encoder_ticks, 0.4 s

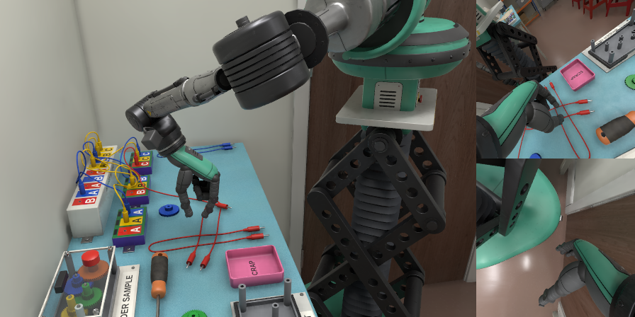R joints -3 21 -68 34 20 -20 51, -21 -270 450, -68 -6 -73, 73 -6 -68, 96, tips 15 -12 123, 21 106 124, 4 106 125, -13 107 122, -28 104 102. L joints 47 79 -72 105 97 -89 -124, 278 379 887, 5 16 -99, 85 51 13, 7, tips 15 -31 124, 15 -62 126, 6 -44 74, -10 -40 66, -22 -39 59. Torso joints 350. Base. Camera -103 953 1319, 40 -81 -42, -90 -43 -3
2013,2287,1269,2430,2280,1825,2624,96,15,-12,123,21,106,124,4,106,125,-13,107,122,-28,104,102,2588,2950,1233,3247,3154,1037,642,7,15,-31,124,15,-62,126,6,-44,74,-10,-40,66,-22,-39,59,350,0,0,2048

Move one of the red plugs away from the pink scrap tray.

2013,2287,1269,2430,2280,1825,2624,96,15,-12,123,21,106,124,4,106,125,-13,107,122,-28,104,102,2561,2881,1189,3170,3071,950,576,8,15,-30,124,15,-63,126,6,-44,74,-10,-40,66,-22,-39,59,350,0,0,2048
